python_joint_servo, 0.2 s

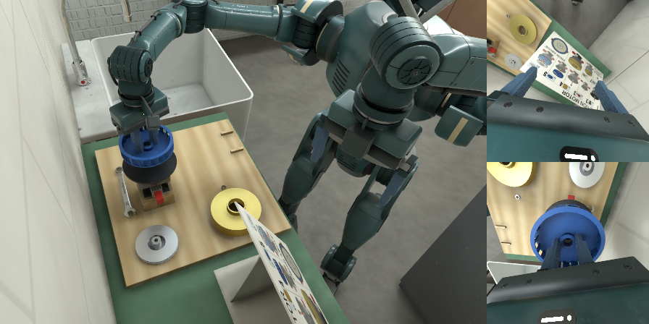R joints 100 45 -91 75 95 -98 126, 545 -296 220, -1 -1 -100, 100 -8 -1, 28. L joints 139 22 -118 74 -46 98 -136, 470 134 413, 0 0 -100, 0 100 0, 110. Torso joints 433. Base. Camera 866 233 839, -52 -40 -75, -66 74 6
right.servo_j([1.742, 0.777, -1.589, 1.317, 1.663, -1.708, 2.199])
right.gripper.move(0.028)
left.servo_j([2.434, 0.385, -2.057, 1.300, -0.797, 1.709, -2.371])
left.gripper.move(0.110)
torso.move(0.433)
base.move(0.000, 0.000, 0.000)

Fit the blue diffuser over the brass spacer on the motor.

right.servo_j([1.702, 0.789, -1.593, 1.339, 1.643, -1.667, 2.207])
right.gripper.move(0.000)
left.servo_j([2.434, 0.386, -2.057, 1.300, -0.797, 1.709, -2.371])
